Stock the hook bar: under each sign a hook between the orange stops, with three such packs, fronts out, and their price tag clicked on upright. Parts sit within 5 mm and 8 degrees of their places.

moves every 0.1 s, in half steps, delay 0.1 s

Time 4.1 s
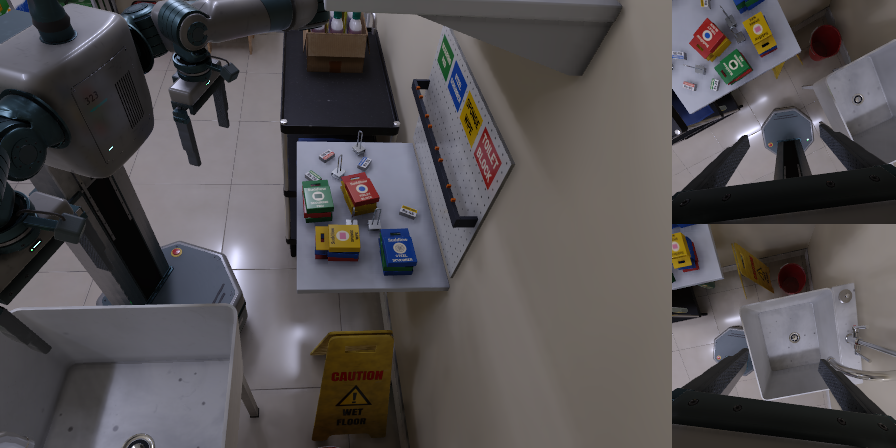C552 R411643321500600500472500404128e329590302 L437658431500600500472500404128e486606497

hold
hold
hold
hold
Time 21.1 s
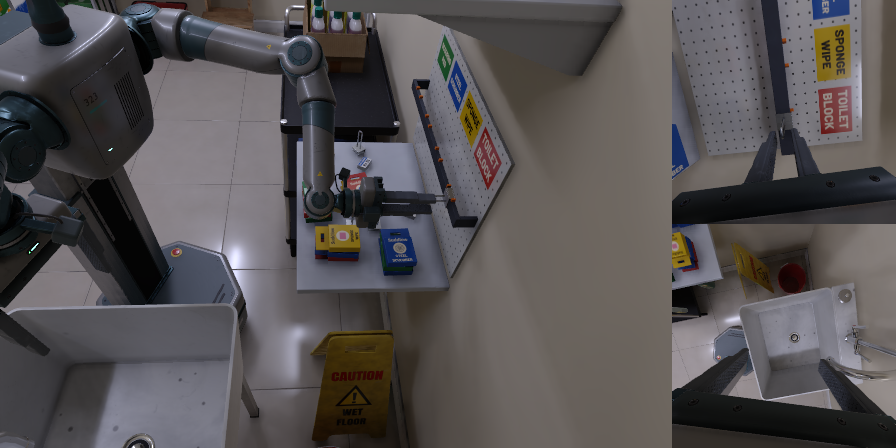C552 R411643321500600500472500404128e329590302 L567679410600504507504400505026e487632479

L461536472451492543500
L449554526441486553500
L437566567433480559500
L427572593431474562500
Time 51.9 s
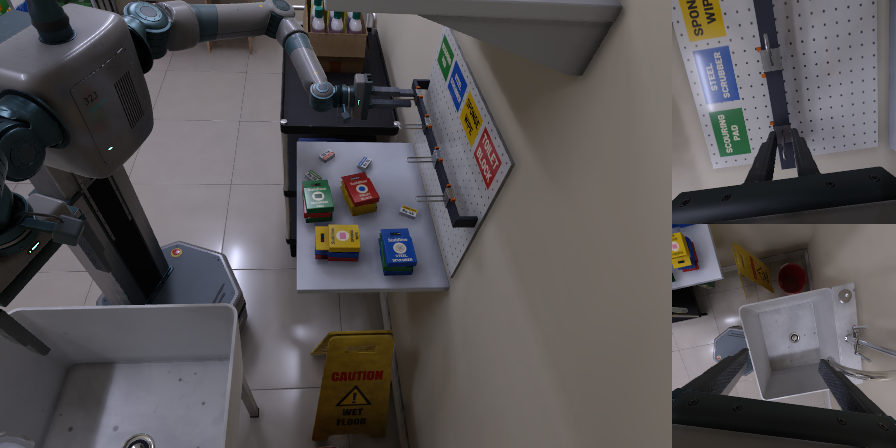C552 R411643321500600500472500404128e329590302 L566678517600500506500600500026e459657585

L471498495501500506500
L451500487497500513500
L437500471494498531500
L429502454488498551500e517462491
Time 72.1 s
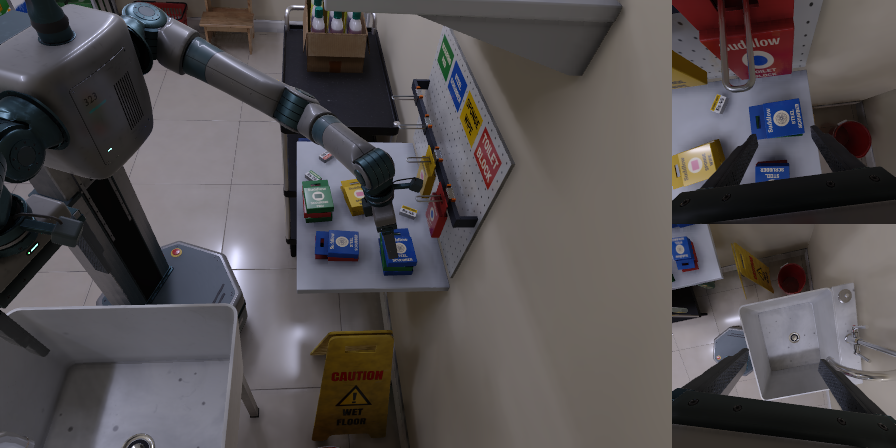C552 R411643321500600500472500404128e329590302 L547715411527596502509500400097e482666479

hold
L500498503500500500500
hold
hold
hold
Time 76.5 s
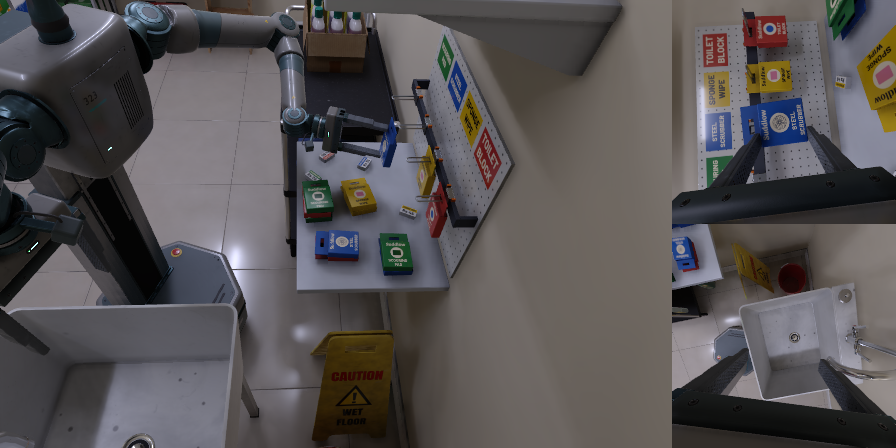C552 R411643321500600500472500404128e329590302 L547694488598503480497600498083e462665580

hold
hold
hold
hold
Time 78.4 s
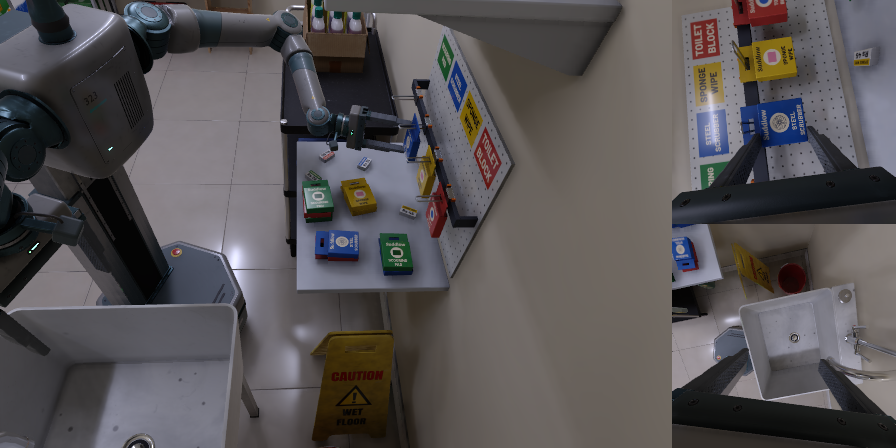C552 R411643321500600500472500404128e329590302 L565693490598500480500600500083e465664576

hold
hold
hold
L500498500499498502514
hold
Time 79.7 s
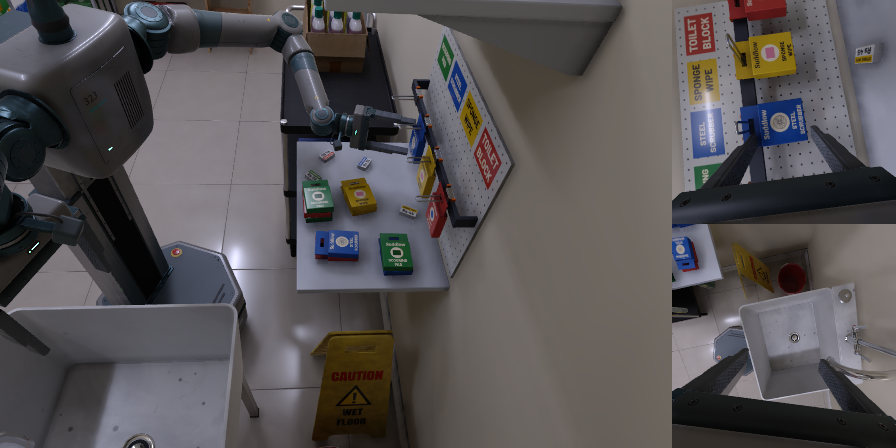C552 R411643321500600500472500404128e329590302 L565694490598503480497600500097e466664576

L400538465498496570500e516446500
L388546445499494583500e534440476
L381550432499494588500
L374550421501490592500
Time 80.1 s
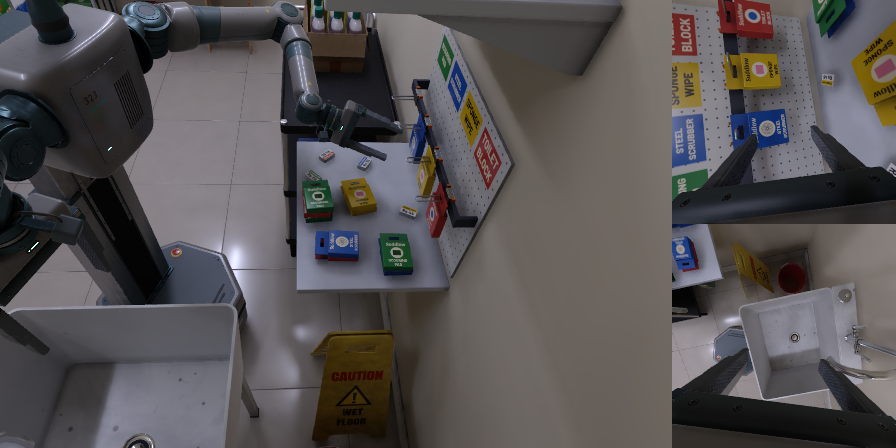C552 R411643321500600500472500404128e329590302 L549700484590539482460592497097e469654575

L366550415503488596500
L360548413503484599500
L356544412505482601500e567464382
L355538416509480599500
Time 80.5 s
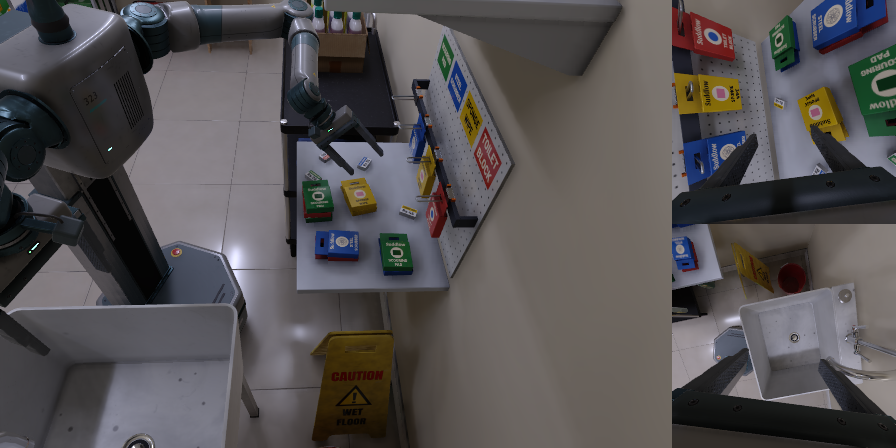C552 R411643321500600500472500404128e329590302 L529709471560579488420559493097e479647561

L355530419511480595500
L369524433511482583500
L391518450509486566500
L425514472507490543500
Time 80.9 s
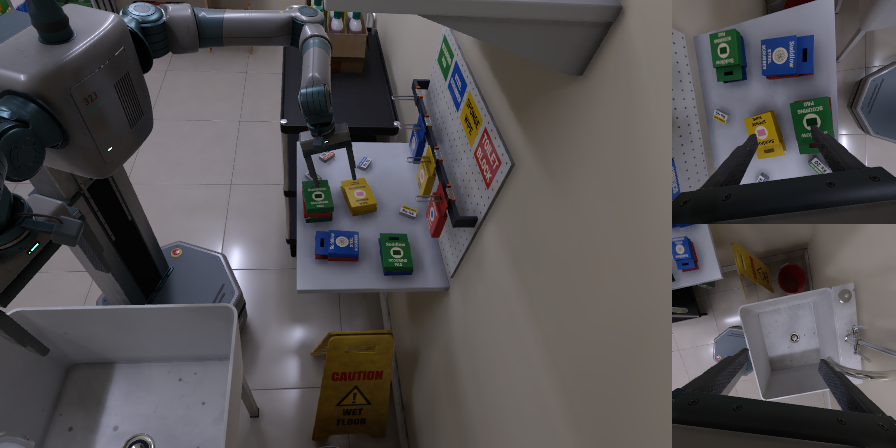C552 R411643320500600500472500404128e329590302 L507714458515599497402514486097e486646543

L456512488
hold
L492504501
L499500502499500502500
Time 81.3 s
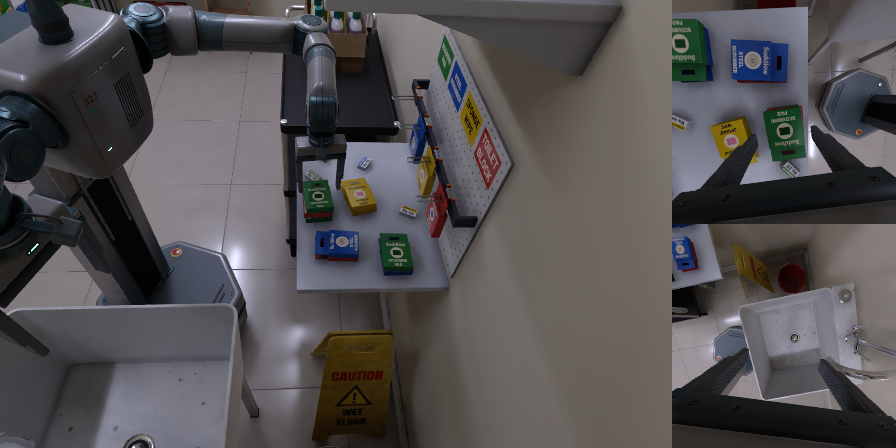C552 R411643321500600500472500404128e329590302 L500716456500600500402500483097e487648540

L499500502
hold
hold
hold
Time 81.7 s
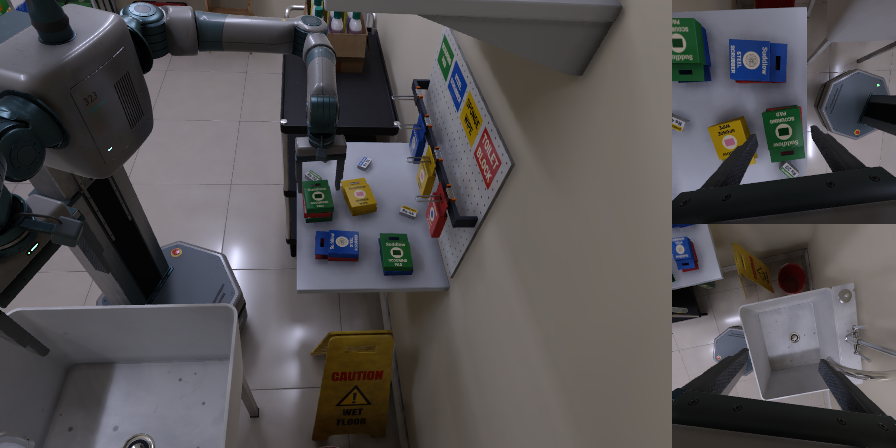C552 R411643321500600500472500404128e329590302 L500717455500600499402500483097e487648540

hold
L499498504
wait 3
L500514503
L500530503
L500552503
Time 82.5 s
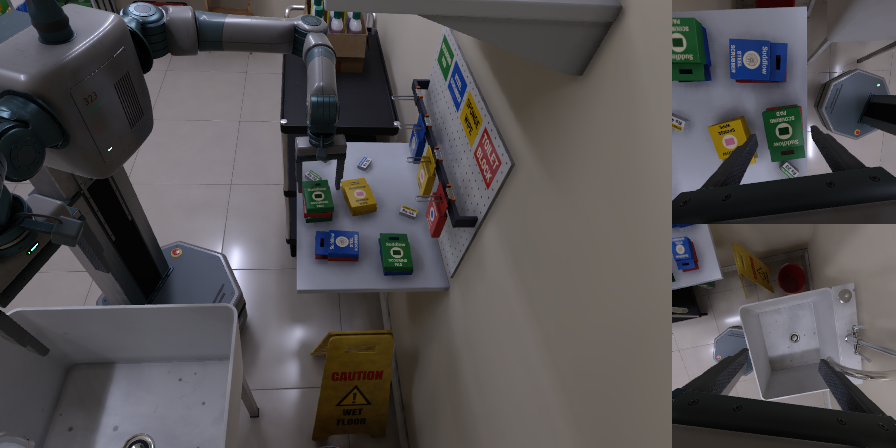C552 R411643321500600500472500404128e329590302 L500718456500600499402500483097e487649540

L499562504501500498500
L498560503
L498548503
L499530502500500500500
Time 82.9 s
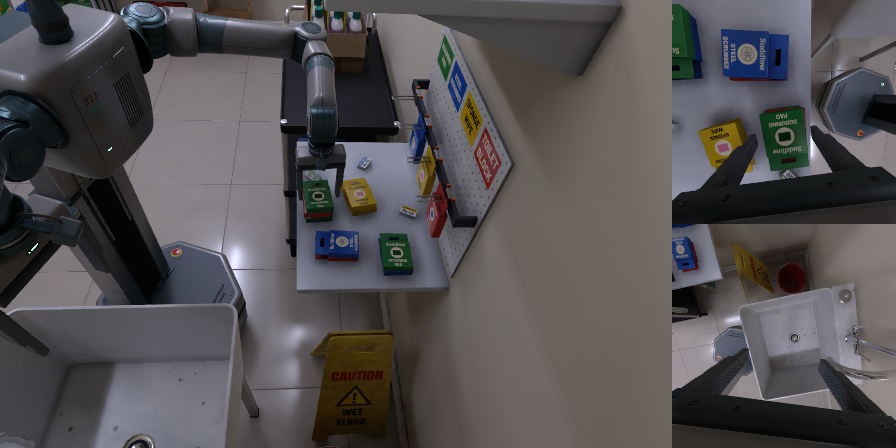C552 R411643321500600500472500404128e329590302 L500726456500600500402500483097e486653540

hold
hold
L498500503500500500479
hold
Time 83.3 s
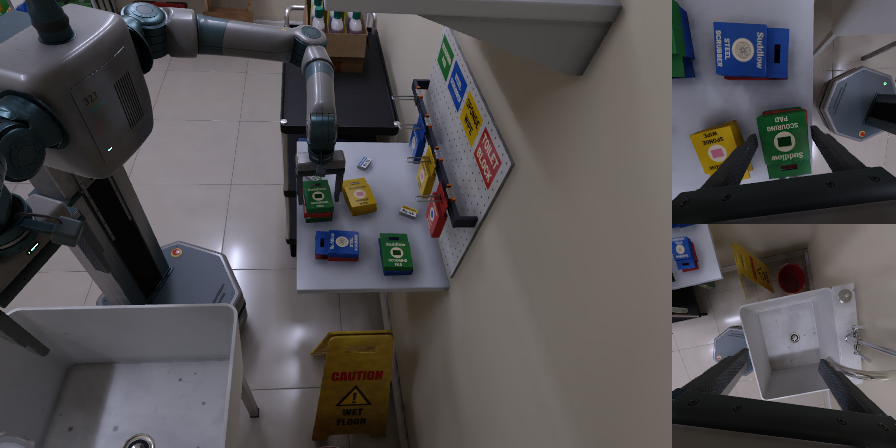C552 R411643321500600500472500404128e329590302 L500730456500600500402500483097e486655540

hold
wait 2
L500498503500500500497
hold
hold
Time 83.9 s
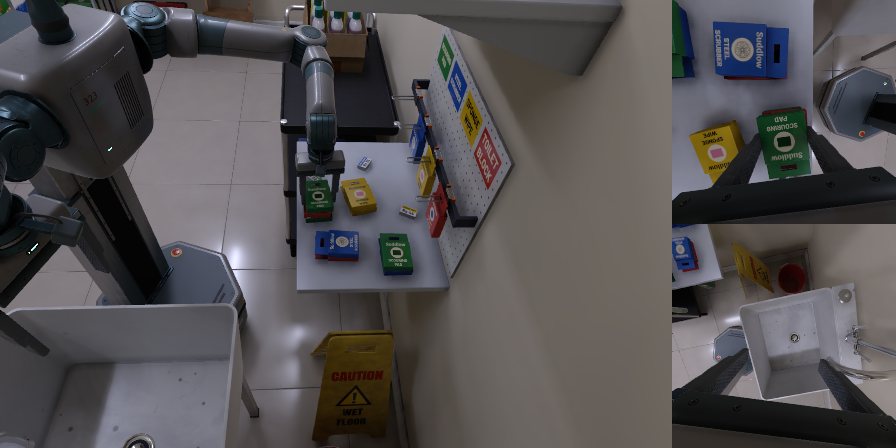C552 R411643321500600500472500404128e329590302 L500730456500600500402500483078e486655540

hold
hold
L499494504e502490501
L504486508499504494500
L519472528501514486500
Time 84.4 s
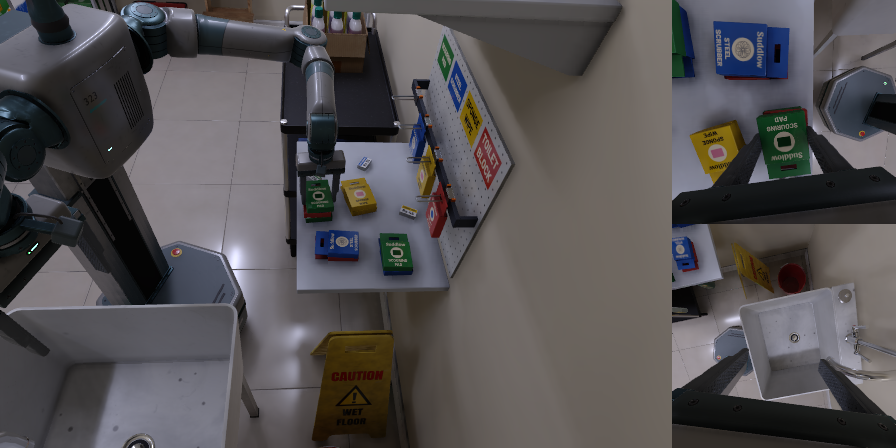C552 R411643321500600500472500404128e329590302 L500730456500600500401500483078e486654540

L537460550503528474500
L561452578509546459500
L581450601515558446500
L592448613523566439500
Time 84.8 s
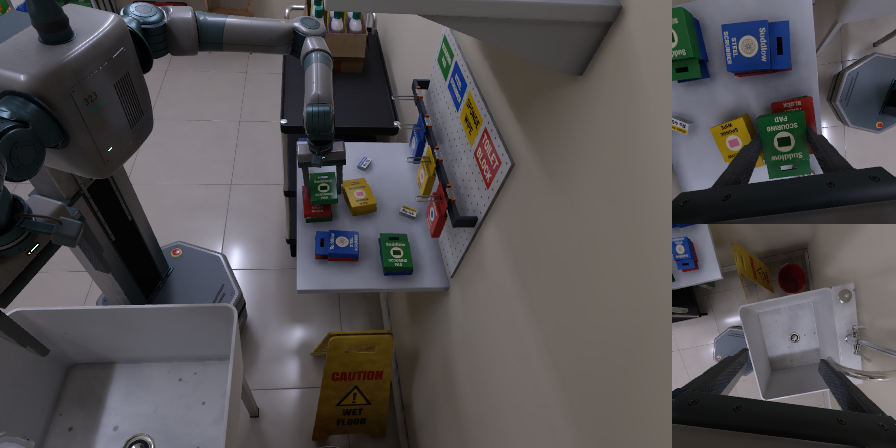C552 R411643321500600500472500404128e329590302 L507724464516599502401516500078e484649549

L594448617528568435500
L588448605536568434500e460468586
L580450593543564432500e463478573
L572448580550560433500e471480553
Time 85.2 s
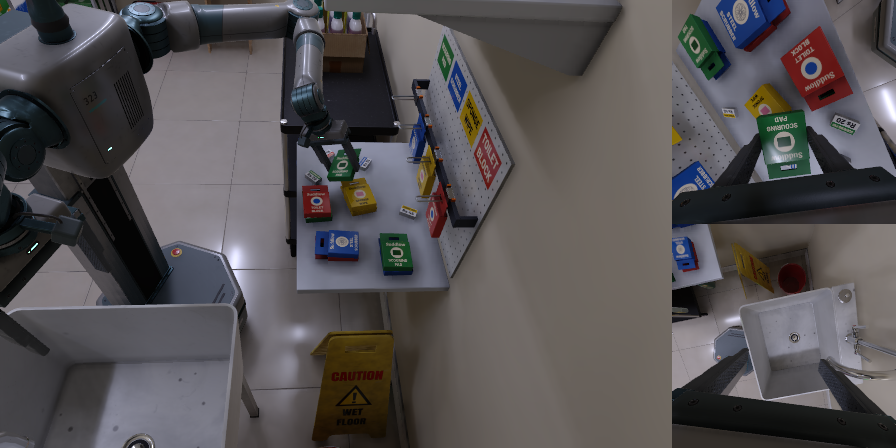C552 R411643321500600500472500404128e329590302 L522716482551586504420546540078e477643564

L566448572555556434500e473490545
L561446571562550434500
L557446573565544434500
L555442582569538435500
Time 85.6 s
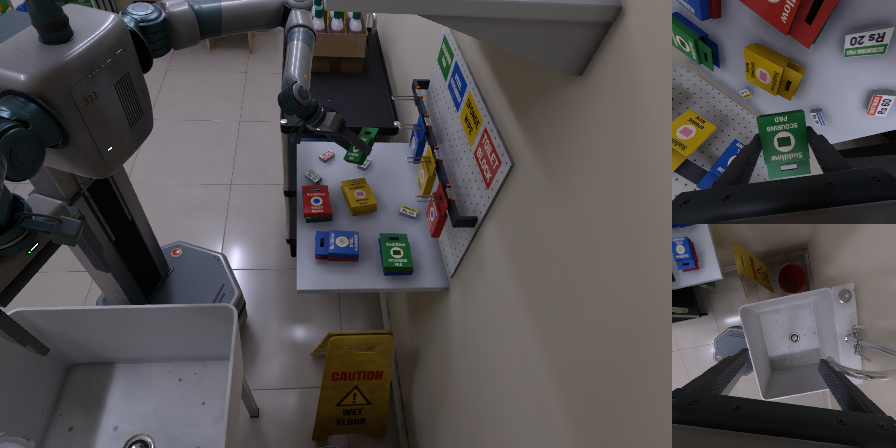C552 R411643321500600500472500404128e329590302 L533708494580560506457550575078e473642572

L553440585572532434500
L550440588573524436500
L547442583571518439500e466526540
L546450571561512449500e473526527
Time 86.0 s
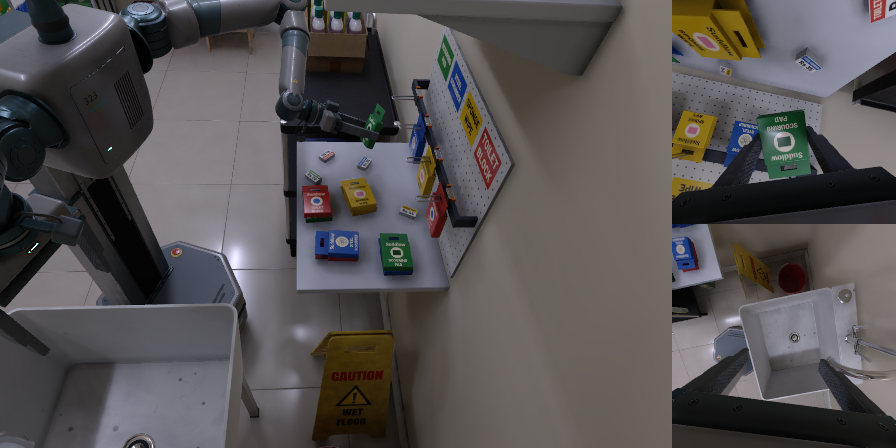C552 R411643321500600500472500404128e329590302 L542699508597525507487525596078e467644579

L541462555548506459500e485518516
L534474534529504472500
L522486517
L511492509
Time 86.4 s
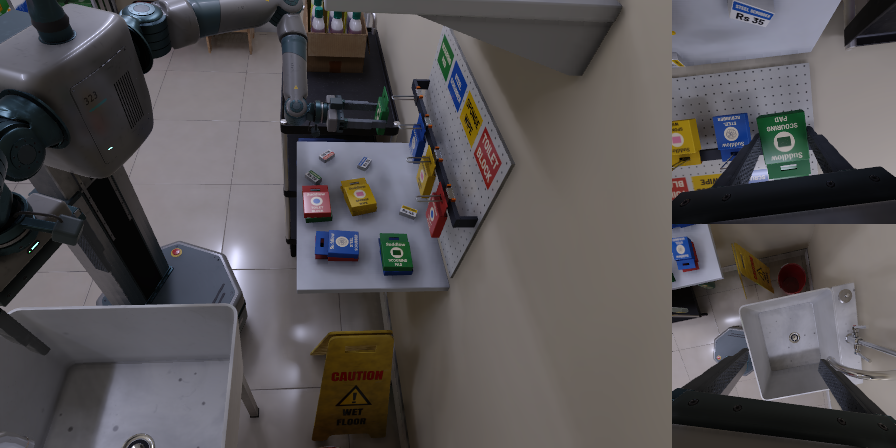C552 R411643321500600500472500404128e329590302 L549693516600501506494501600078e465646581

hold
L499496502500498500500
hold
hold
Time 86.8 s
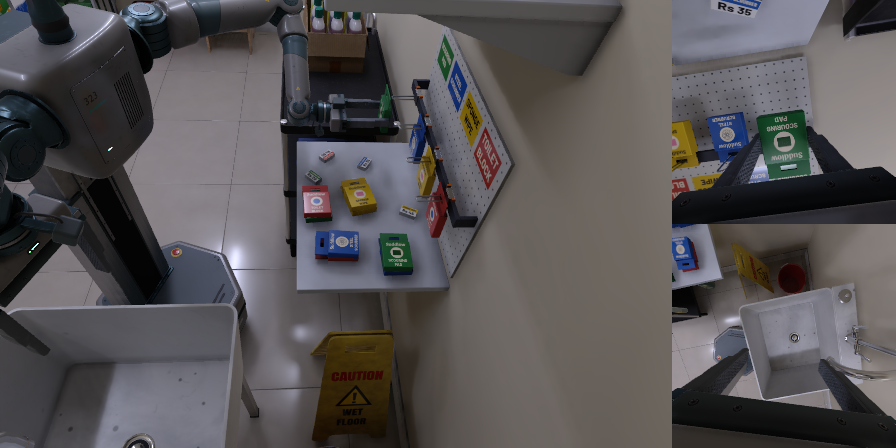C552 R411643321500600500472500404128e329590302 L550693517600500506494500600078e465646581

L499498502500500500500
L506498502
L522498502
L539498502
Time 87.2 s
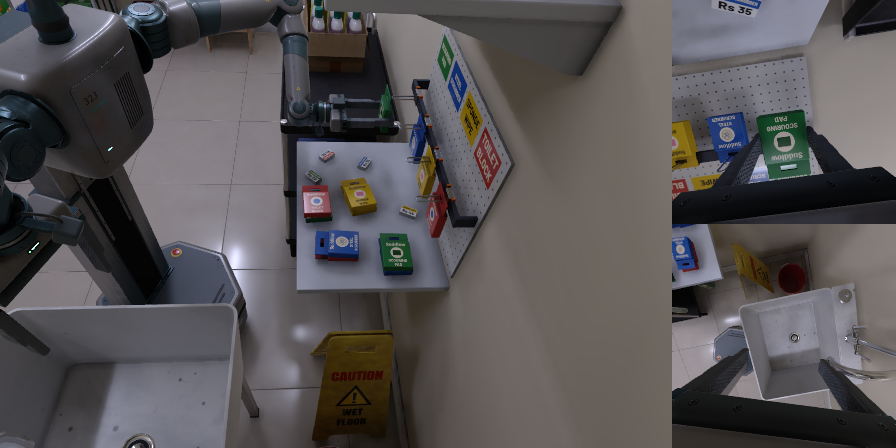C552 R411643321500600500472500404128e329590302 L550693517600500507493500600078e465646581

L554498502
L565498505
L570496504
L565498505e519494476
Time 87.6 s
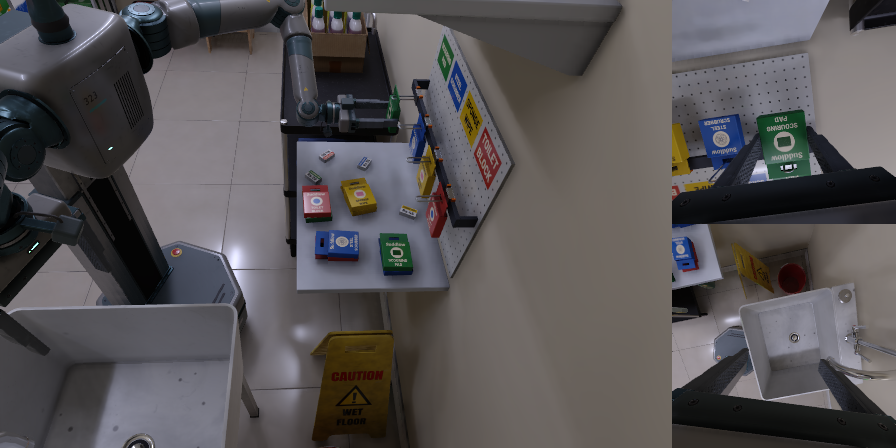C552 R411643321500600500472500404128e329590302 L559693517600500507493500600078e467646579

L555498505
L539500502
L522500502
hold
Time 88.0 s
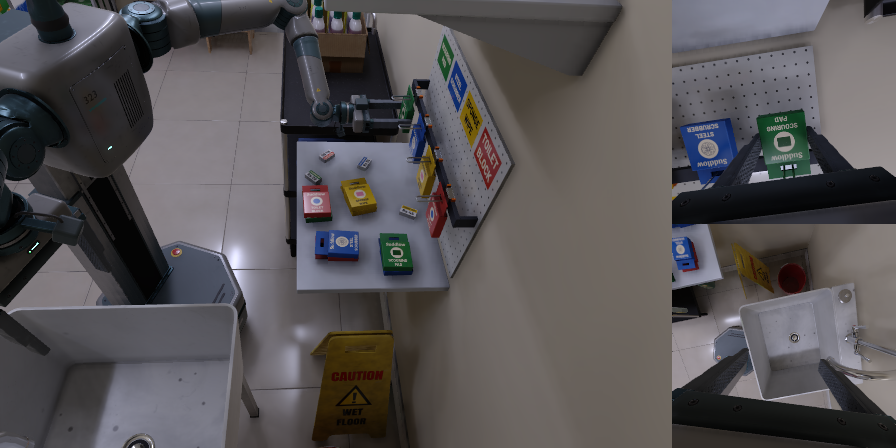C552 R411643321500600500472500404128e329590302 L568693517600500506494500600078e470645576

hold
hold
L499498502500500500516
hold
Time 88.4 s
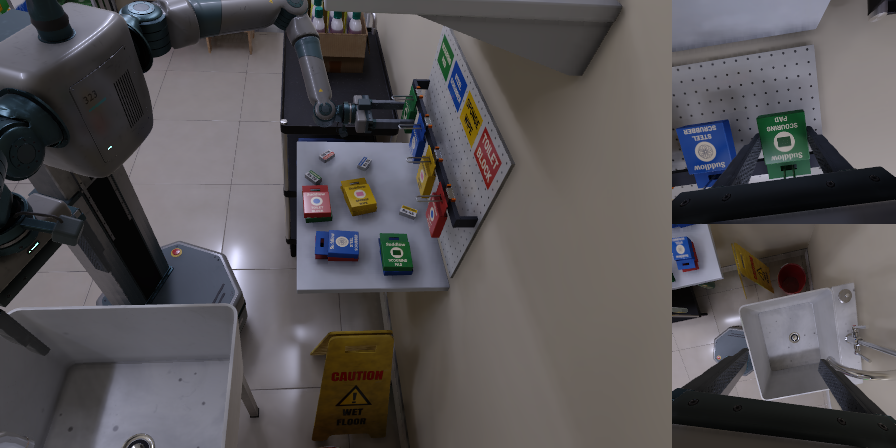C552 R411643321500600500472500404128e329590302 L569693517600500506494500600086e470645576

hold
L497498500
L496498502
L490498500
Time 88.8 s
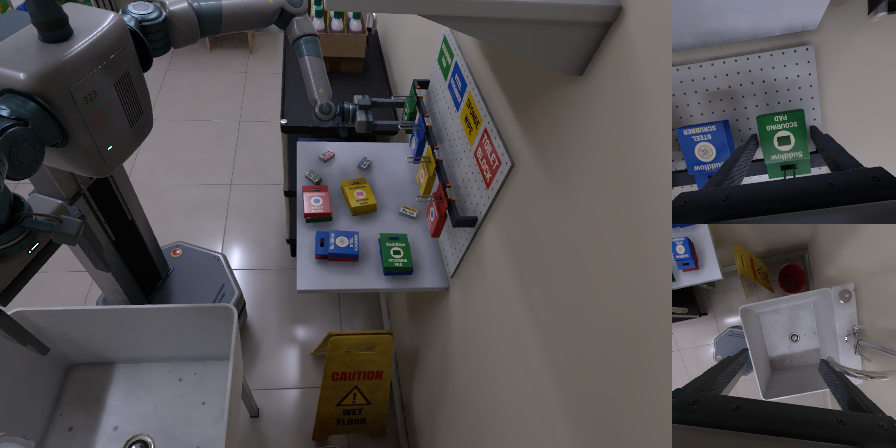C552 R411643321500600500472500404128e329590302 L569693517600500506494500600094e470645576

L480500500496500502500
L457510494487500510500
L427522489476500521500
L396538477459496536500e478496528
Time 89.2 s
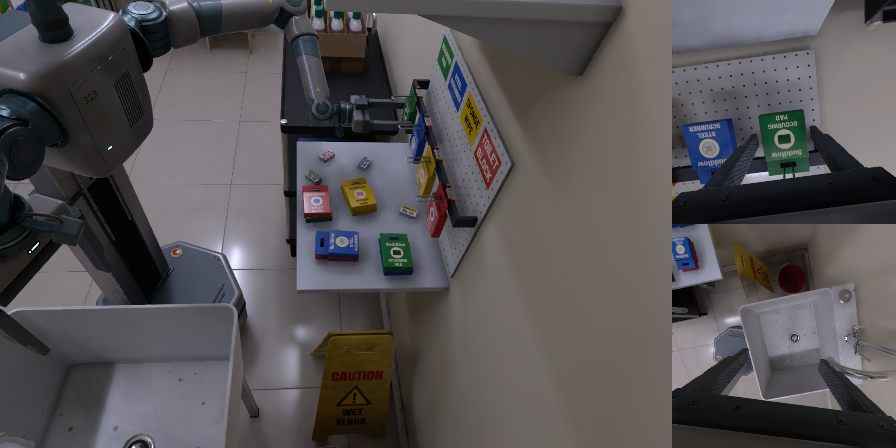C552 R411643321500600500472500404128e329590302 L564695517600505506493505600094e468645578

L374552470445490548500e479494527
L367560456434484558500e488494516
L368562445429478564500e499492502
L380560426430470567500e519494479
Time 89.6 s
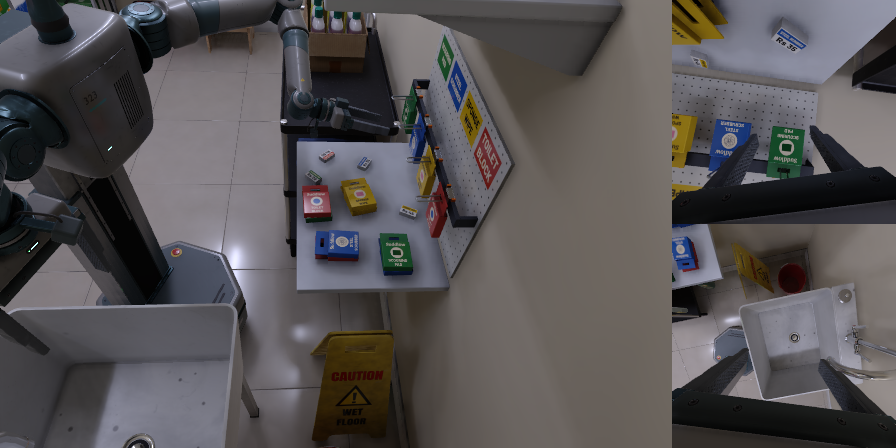C552 R411643321500600500472500404128e329590302 L546702512595531507484530594094e465644582

L392554408433464567500e539494454
L403550391437458567500e554498431
L410546381440452567500e561500416
L414542376446446569500e564504403
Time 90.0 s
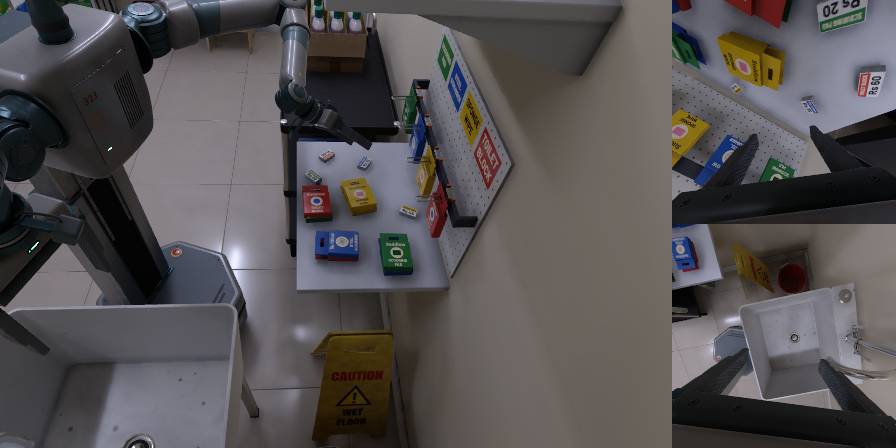C552 R411643321500600500472500404128e329590302 L528712495572569505447551567094e472644573

L414538376451442569500e560510397
L411536377458438569500e557512395
L410534378464434568500
L409526380470434568500
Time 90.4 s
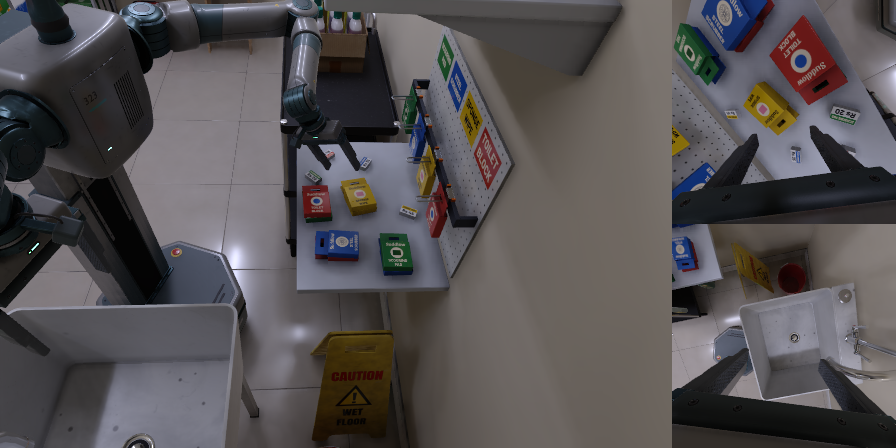C552 R411643321500600500472500404128e329590302 L516718477544590504416540536094e479645561

L411518387477434565500
L420510407484444556500
L435506431491456544500
L457504461493472528500
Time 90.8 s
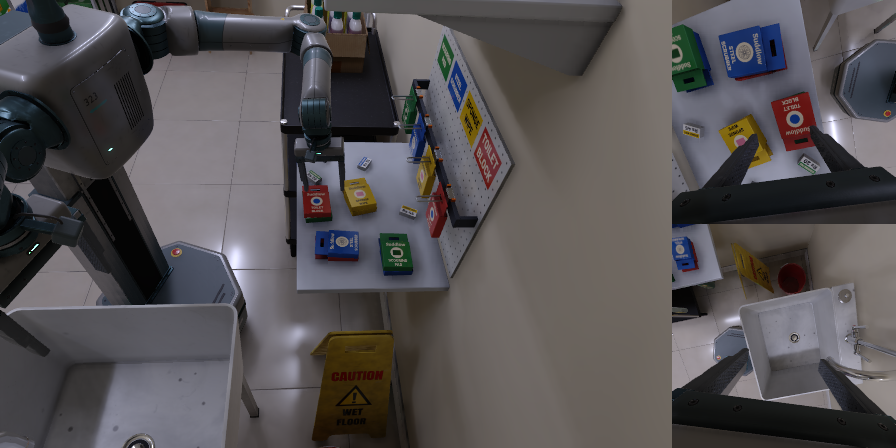C552 R411643320500600500472500404128e329590302 L501722458507600501400507496094e486650542

L475504483
L488504496498494506500
hold
hold
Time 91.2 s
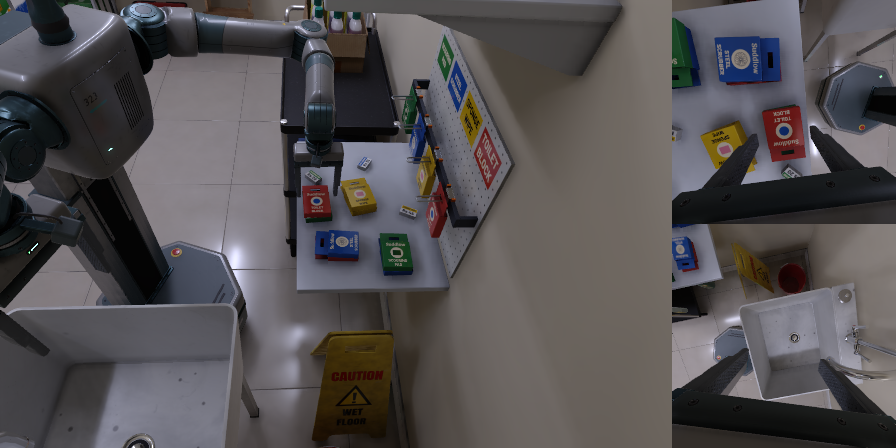C552 R411643321500600500472500404128e329590302 L498722456500600500401500490094e487652540

hold
hold
hold
L499512504
L500528503
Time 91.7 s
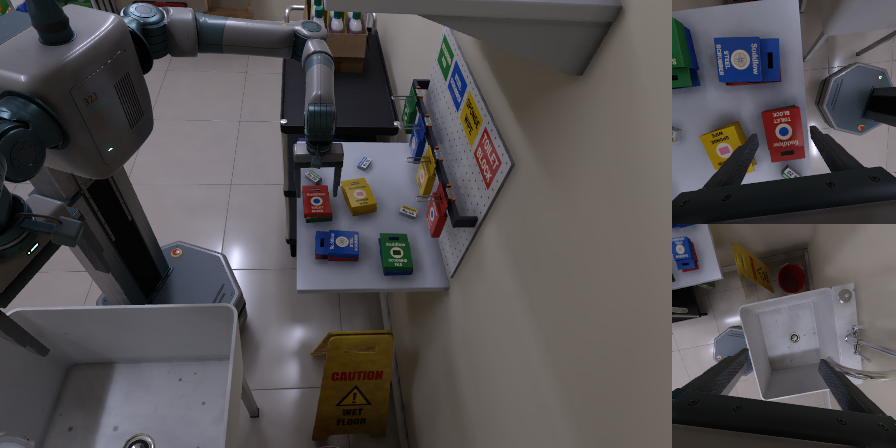C552 R411643321500600500472500404128e329590302 L498722455500600500401500490094e487652540

L500548503
L500560503
L500560503e495528496
L498548503
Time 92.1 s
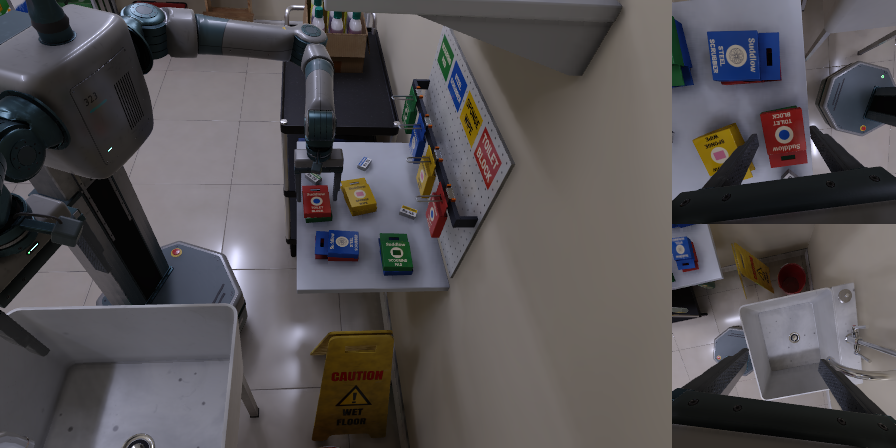C552 R411643321500600500472500404128e329590302 L499729456500600500401500490094e486655539

L499530502
hold
hold
L499500502500498500482
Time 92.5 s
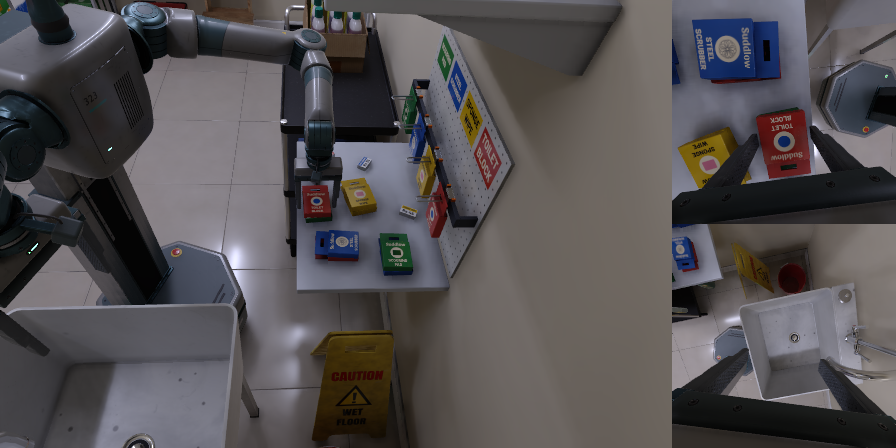C552 R411643321500600500472500404128e329590302 L499735456500600500401500490094e486658539

hold
hold
hold
L499498504500500500497
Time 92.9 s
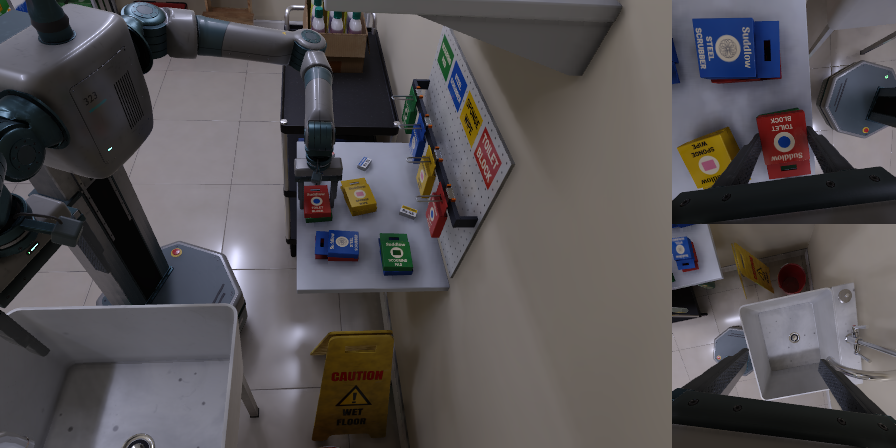C552 R411643321500600500472500404128e329590302 L499735456500600500401500489078e486658539

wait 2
L499498502
hold
L500492500498502499500
L504486498501504496500
L516472490501514486500
L532460479503526474500
